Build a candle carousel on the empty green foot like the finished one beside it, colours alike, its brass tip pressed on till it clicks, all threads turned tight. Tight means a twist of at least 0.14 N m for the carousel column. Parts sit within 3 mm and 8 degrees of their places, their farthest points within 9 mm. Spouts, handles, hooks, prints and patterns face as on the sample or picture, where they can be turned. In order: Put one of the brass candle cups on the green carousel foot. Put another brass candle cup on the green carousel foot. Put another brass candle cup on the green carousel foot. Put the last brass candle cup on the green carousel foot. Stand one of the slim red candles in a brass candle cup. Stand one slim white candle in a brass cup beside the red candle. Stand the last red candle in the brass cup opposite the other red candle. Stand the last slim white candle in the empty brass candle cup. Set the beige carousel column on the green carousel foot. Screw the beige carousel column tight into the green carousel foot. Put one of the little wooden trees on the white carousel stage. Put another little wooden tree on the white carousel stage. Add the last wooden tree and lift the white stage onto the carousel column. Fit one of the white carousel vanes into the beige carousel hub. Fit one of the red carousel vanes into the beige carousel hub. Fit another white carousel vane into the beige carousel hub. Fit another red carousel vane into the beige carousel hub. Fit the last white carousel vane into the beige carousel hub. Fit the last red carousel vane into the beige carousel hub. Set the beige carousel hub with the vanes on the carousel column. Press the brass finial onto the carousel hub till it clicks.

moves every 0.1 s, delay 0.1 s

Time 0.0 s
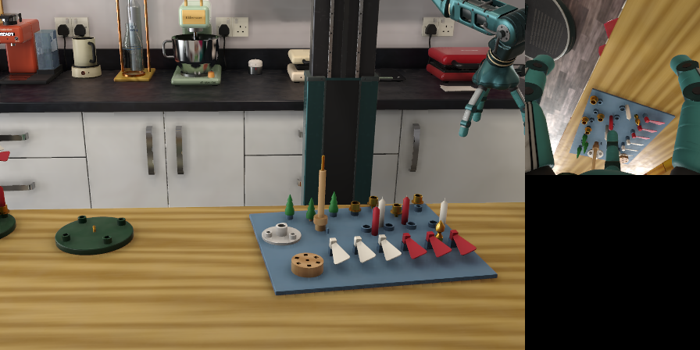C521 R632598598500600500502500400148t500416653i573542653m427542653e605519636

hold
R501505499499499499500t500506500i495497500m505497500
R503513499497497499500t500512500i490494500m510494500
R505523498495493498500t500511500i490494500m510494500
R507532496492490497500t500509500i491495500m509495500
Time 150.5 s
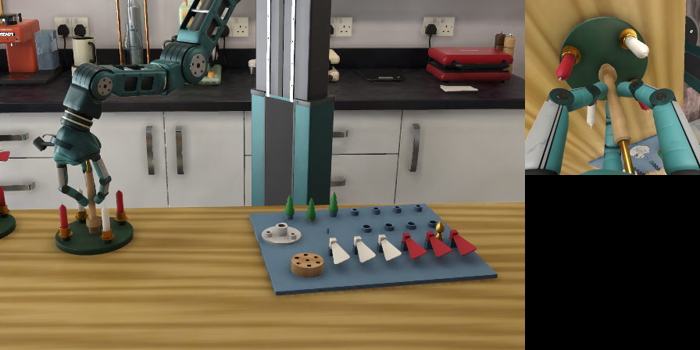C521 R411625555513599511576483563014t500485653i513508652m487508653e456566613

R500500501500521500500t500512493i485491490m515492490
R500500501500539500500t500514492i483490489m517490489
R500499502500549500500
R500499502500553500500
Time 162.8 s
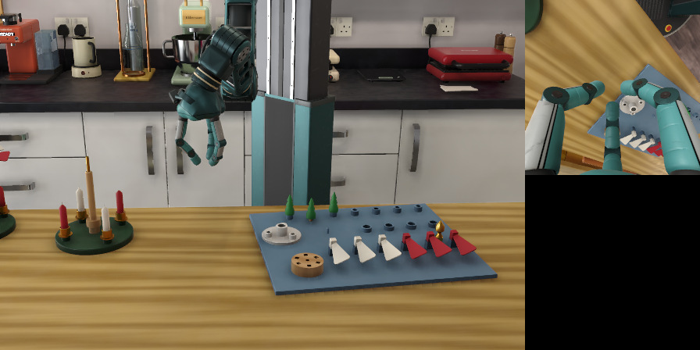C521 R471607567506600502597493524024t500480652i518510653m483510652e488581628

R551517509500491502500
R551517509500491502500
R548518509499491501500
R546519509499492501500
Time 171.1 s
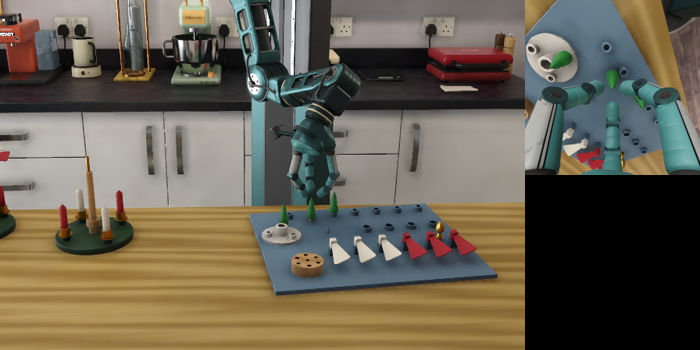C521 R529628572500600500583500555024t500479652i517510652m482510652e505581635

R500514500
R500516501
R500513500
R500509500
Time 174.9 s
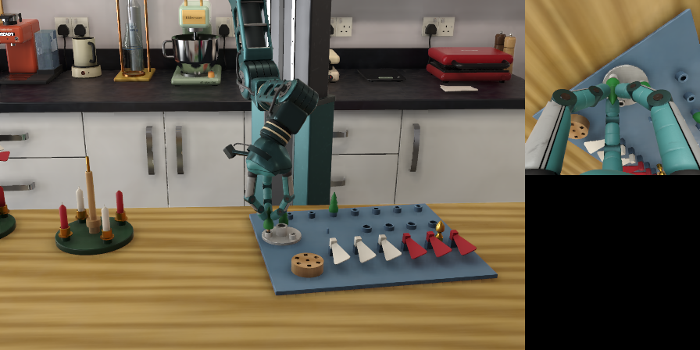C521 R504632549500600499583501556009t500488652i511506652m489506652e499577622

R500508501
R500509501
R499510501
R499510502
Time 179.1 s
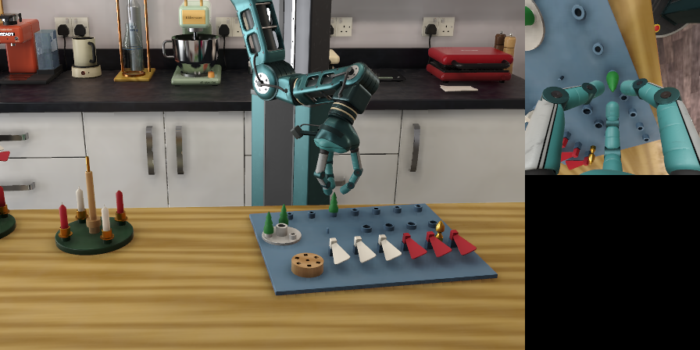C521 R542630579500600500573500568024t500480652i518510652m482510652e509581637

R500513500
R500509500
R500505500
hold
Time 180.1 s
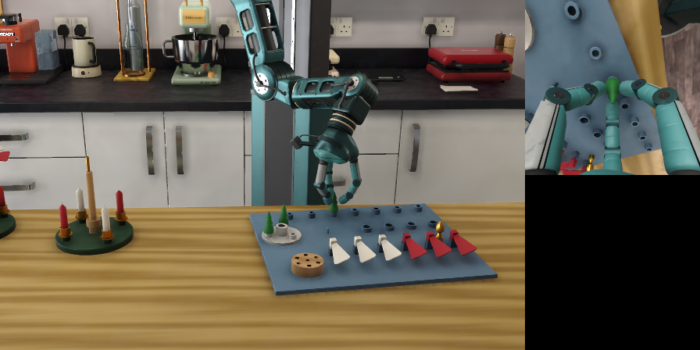C521 R542635579500600500573500568019t500483652i516509652m484509652e508581638

Ri496498500m504498500
Rt500501500i499500500m501500500
Rt500503499i495497498m505497498
R500498500
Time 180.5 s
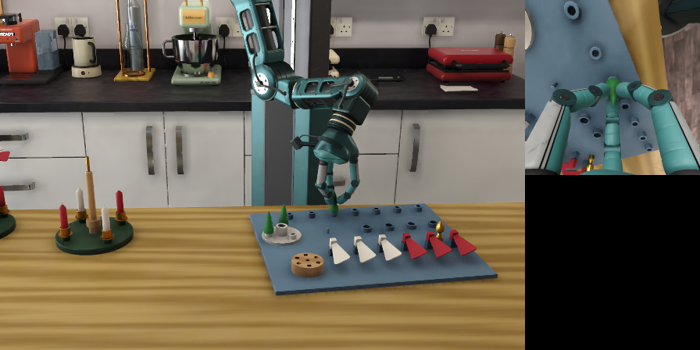C521 R542635579500600500573500568011t500487652i512507653m488507653e508581638

R500491500
R498483498500501500500
R490479486500505500500
R480480474500509500500
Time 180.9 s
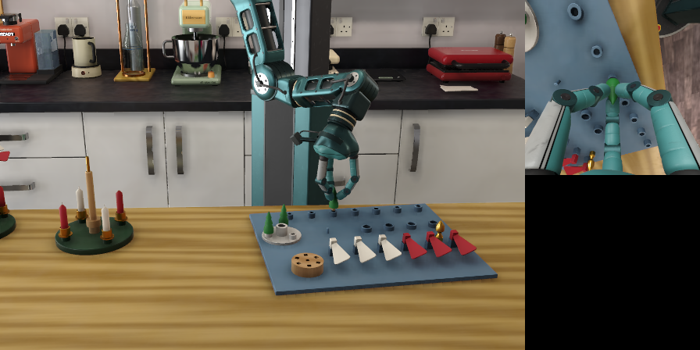C521 R542631579500600500574500567009t500488652i511506652m489506652e508581637

R472484464500512500500
R468489458500513500500
R467494457500513500500
R469497460500512500500
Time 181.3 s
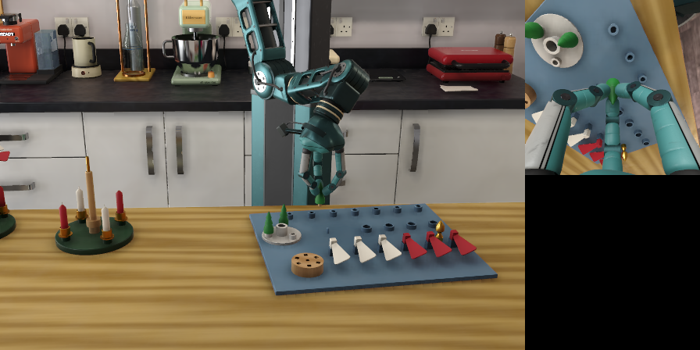C521 R533625567500600500582500557009t500488652i511506652m489506652e509578628

R474500466500510501500
R479502473499509501500
R486505482499506500500
R492506490499504500500
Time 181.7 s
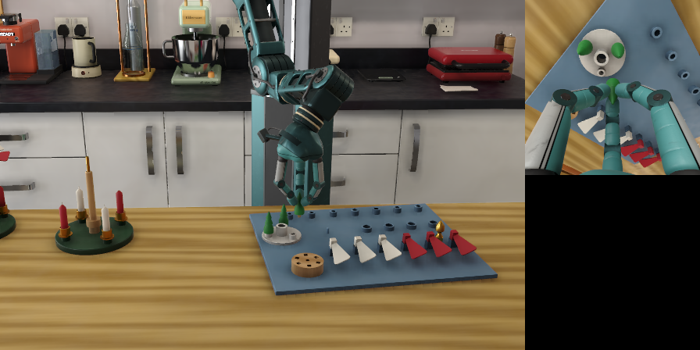C521 R519624550500600501591500541009t500488652i511506652m489506652e507573616

R496504496
R499501499
hold
hold
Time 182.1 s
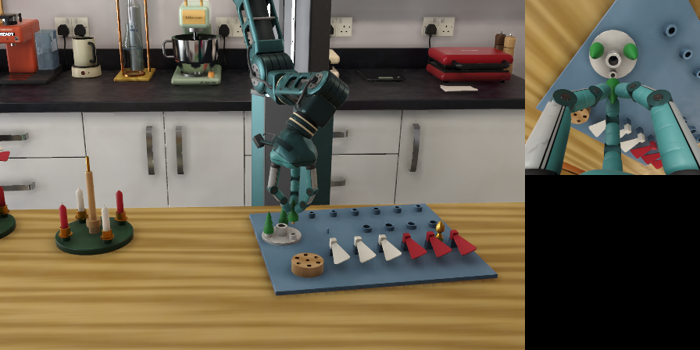C521 R517626547500600500593500537009t500488652i511506652m489506652e507572614

R500507500
R500514500
R500514500
R500511500
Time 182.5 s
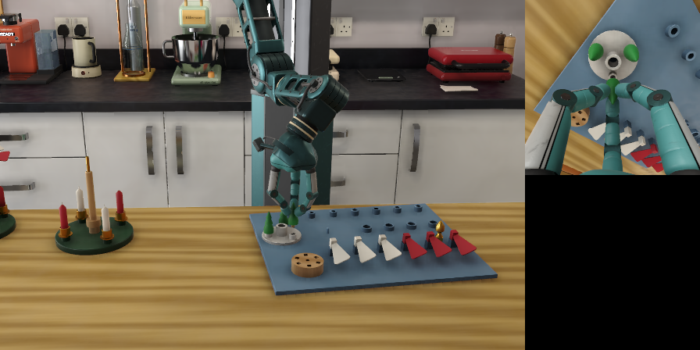C521 R517629547500600500593500537009t500488652i511506652m489506652e507572614

R500509500
R500508500
R500507501
R500508501
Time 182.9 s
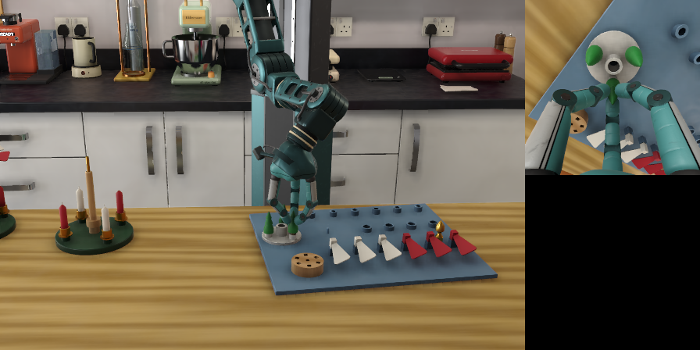C521 R517633547500600500593500537009t500488652i511506652m489506652e507571614

R500510501
R499510501
hold
hold
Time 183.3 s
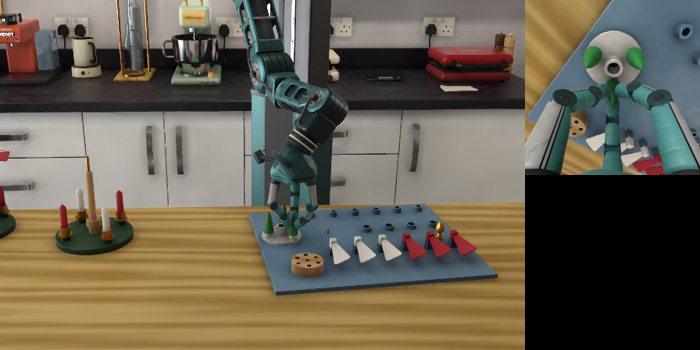C521 R517635547500600499593500537008t500488652i511506652m489506652e507571614

R500503500
R500500500
R500500500
R500500500
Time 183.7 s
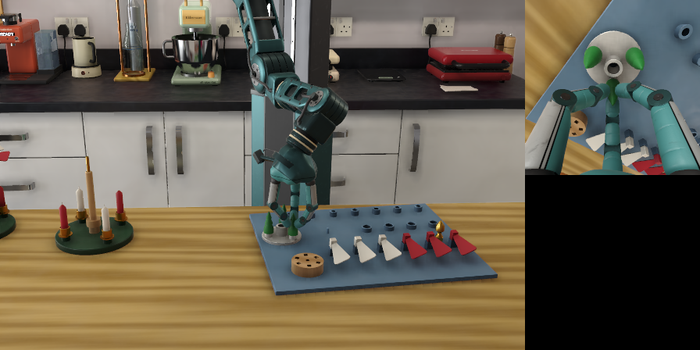C521 R517635547500600500593500537009t500488652i511507652m489506652e507571614

hold
hold
Rt500507497i492495496m508495496
Rt500512494i486492492m514491492
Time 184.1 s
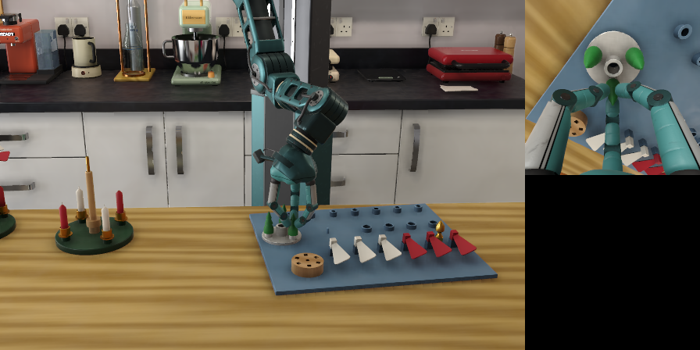C521 R517635547500600500593500537008t500488652i511506652m489506652e507571614

Rt500515492i482489489m518489489
R500500500
Ri483490489m517490489
Ri483490489
R499495500
R497488500
R490480501
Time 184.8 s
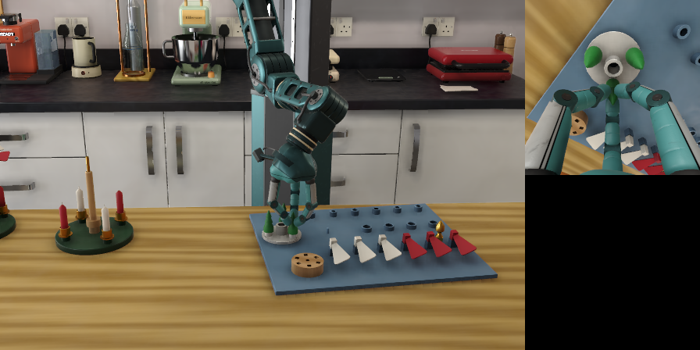C521 R517633547500600500593500537006t500489652i510506652m490506652e507572614

R478474502
R466471502500499500500
R459470502
R455472503
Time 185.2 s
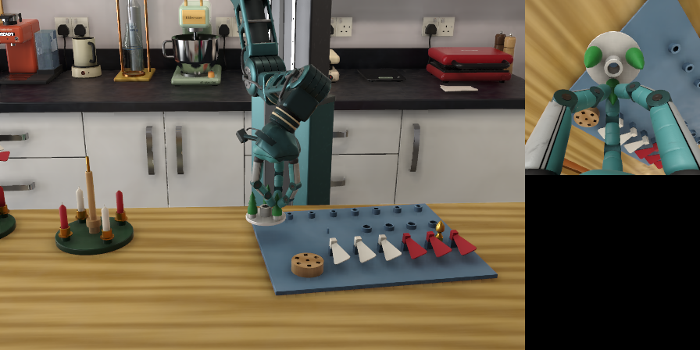C521 R506622548501600499592500538006t500489652i510506652m490506652e503574616

R453473503
R452475502501499501500
R452476502
R452477502500499500500
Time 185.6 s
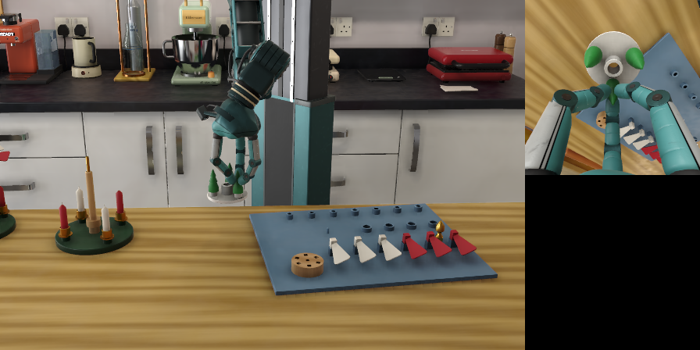C521 R486610549500600500592500539006t500489652i510506652m490506652e495575617

R451477502
R451478501500499501500
R451479501500499501500
R450479501
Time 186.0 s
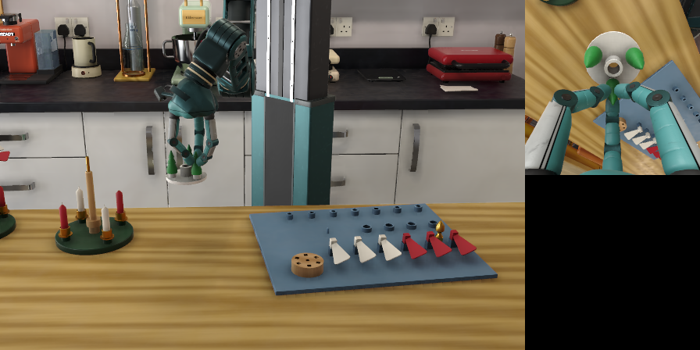C521 R465601550500600500592500540006t500489652i510506652m490506652e486575615

R450479501
R450480501500499500500
R449481501
R450483501500499501500
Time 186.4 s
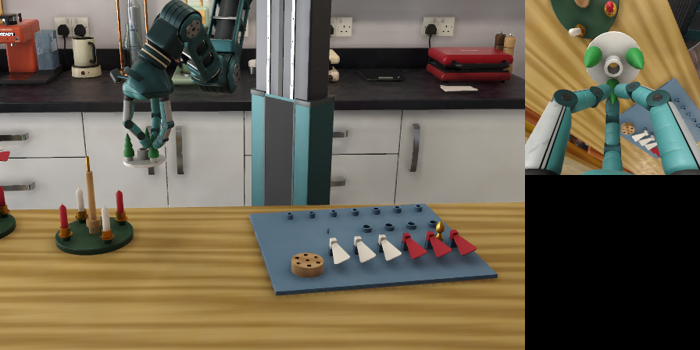C521 R443592550501600500591499541006t500489652i510506652m490506652e476571611

R452485500
R457489500
R464493500
R474499500
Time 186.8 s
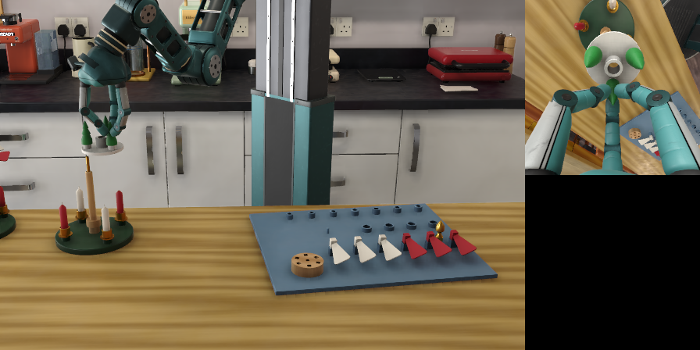C521 R423586550500600500591500542006t500489652i510506652m490506652e464566607

R484504500
R492506500500499500500
hold
hold
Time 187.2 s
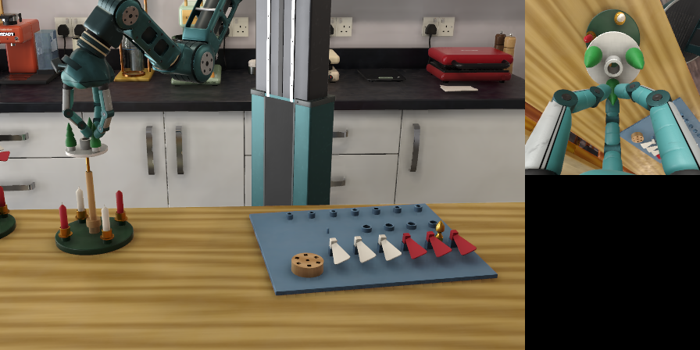C521 R417588550501600500590499543006t500489652i510506652m490506652e460564607

hold
hold
R500504500500500501500
R500507500
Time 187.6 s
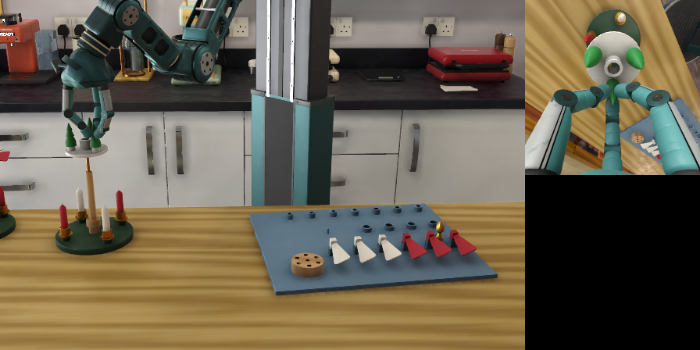C521 R417588550500600500590500543006t500489652i510506652m490506652e460564607

R501510501
R500510501
R500512500
R500514500
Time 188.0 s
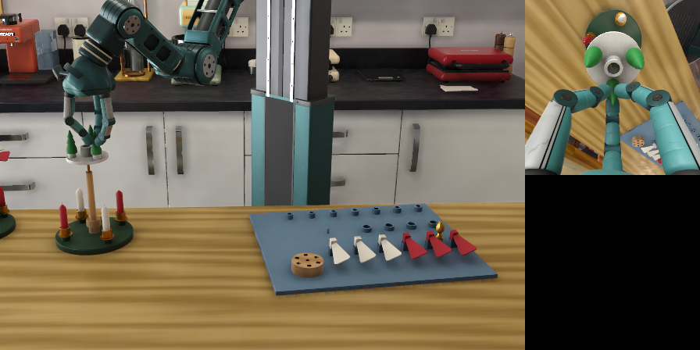C521 R417592550500600500590500543006t500489652i510506652m490506652e461565609

R500515500
R500512500
R500506500
hold
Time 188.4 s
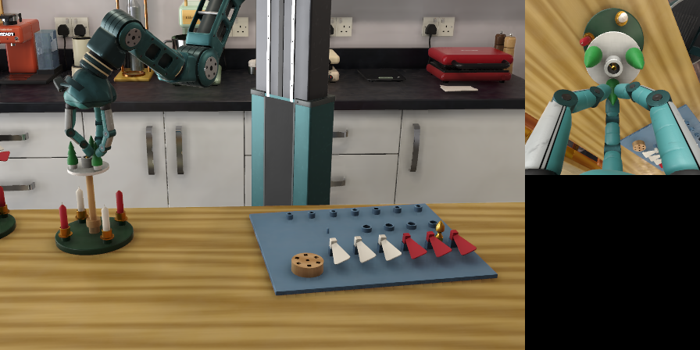C521 R417598550500600500590500543006t500489652i510506652m490506652e462567611

R500500500
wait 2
R500502500
R500505500
R500508501
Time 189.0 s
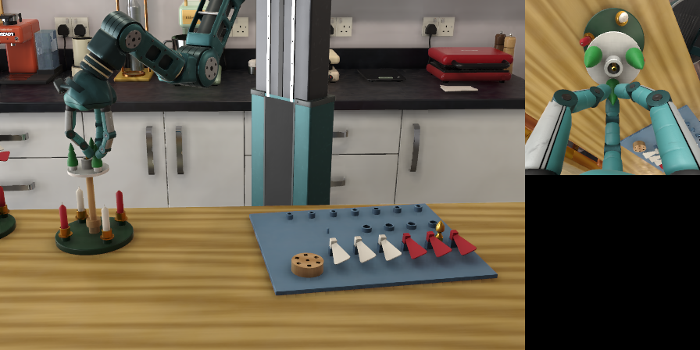C521 R417599550500600500590500543006t500489652i510506652m490506652e462567611

R500510501
R500516500
R500522500
R500525500
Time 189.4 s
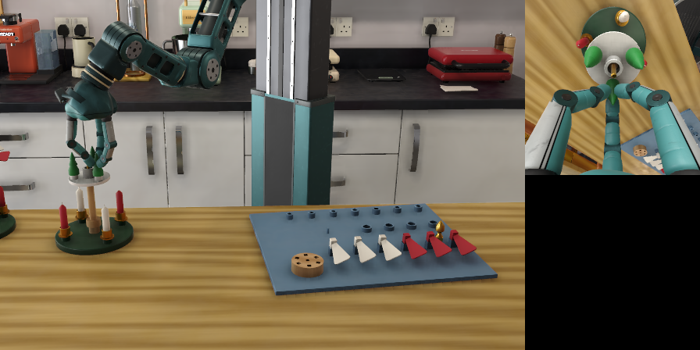C521 R417605551500600500590500543006t500489652i510506652m490506652e463568612

R500526500
R500527500
R500526500
R500525500
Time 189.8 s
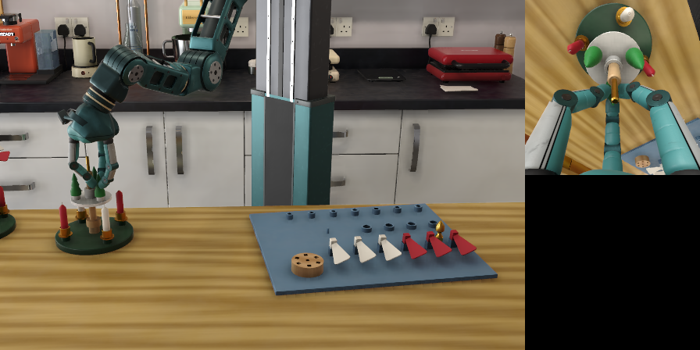C521 R417616550500600500590500543006t500489652i510506652m490506652e464570614

R500524500
R500518501
R501512500
R500506500
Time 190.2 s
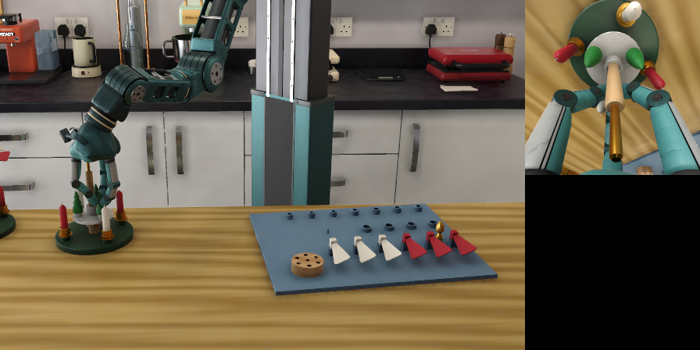C521 R417625551500600500590500543006t500489652i510506652m490506652e465571616

hold
hold
hold
R500500500t500510494i487492492m513492492
R500499500t500504498i496497498m504497498
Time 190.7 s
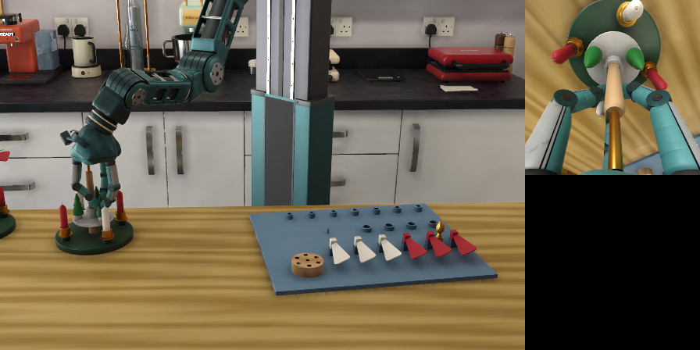C521 R417626550500600500590500543006t500489652i510506652m490506652e465571616

Rt500499500i501500500m499500500
Rt500499500i501501500m499501500
R500499500t500498500i501501500m499501500
Rt500498500i502501500m498501500
R500498500t500495500i504502500m496502500
R500496500t500495500m496502500
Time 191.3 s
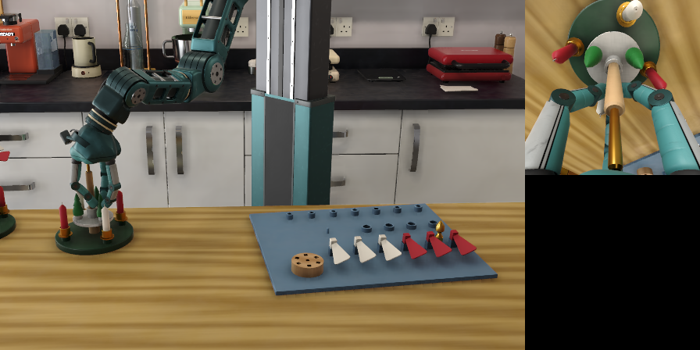C521 R417625551500600500590500543012t500486652i512507652m488507652e465571616

R500490500t500496500i503502500
R500482500i502501500m498501500
R499469500500504500500t500499500
R497459501500509500500
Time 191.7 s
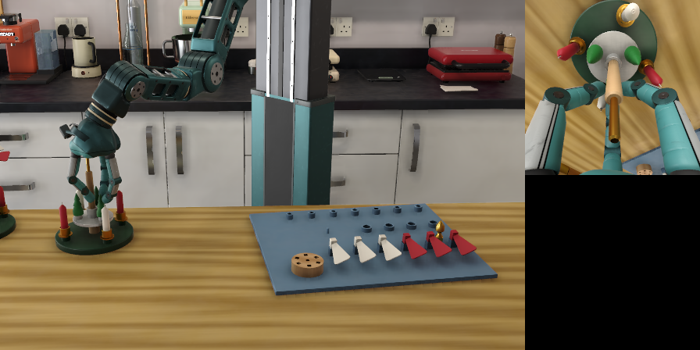C521 R417621551499600500590501543020t500481652i516509652m484509652e465571616

R492453505500512500500
R485453512501514500500
R477462524501515499500
R471473533500515499500
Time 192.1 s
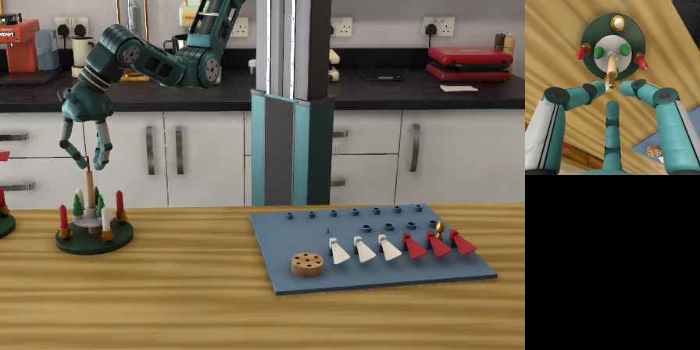C521 R413602553499600500596501527022t500481652i517510652m483510652e462568612

R468485541500515500500
R468492545501515500500
R470497546501515500500
R471500547500515500500
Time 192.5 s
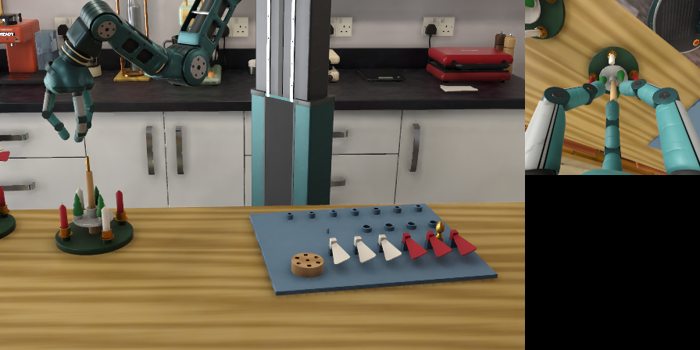C521 R401594570500600500600500505022t500481652i517510652m483510652e455567616

R473503547500515500500
R474504547501515500500
R475505546501515500500
R477507544500514500500
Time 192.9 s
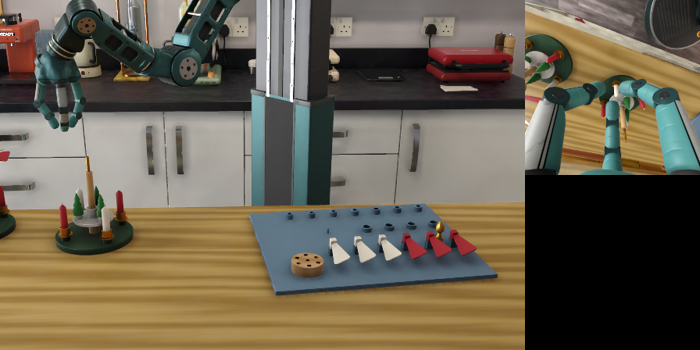C521 R389595590500600500598500482022t500481652i517510652m483510652e450569625

R481508537500512500500
R485509529501510500500
R491509519501507500500
R495508511500504501500
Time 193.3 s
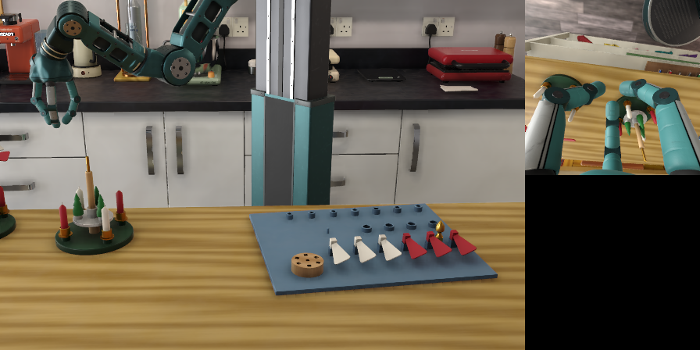C521 R380598606501600500593499464022t500481652i517510652m483510652e446570631

R498505504500502501500
hold
hold
hold
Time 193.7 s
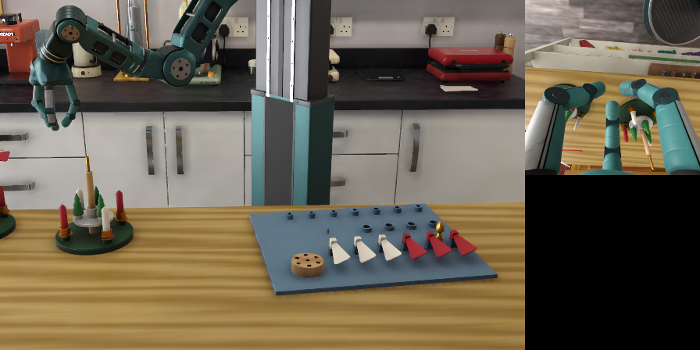C521 R379600609500600500592500461022t500481652i517510652m483510652e447571633

hold
hold
hold
R500500499
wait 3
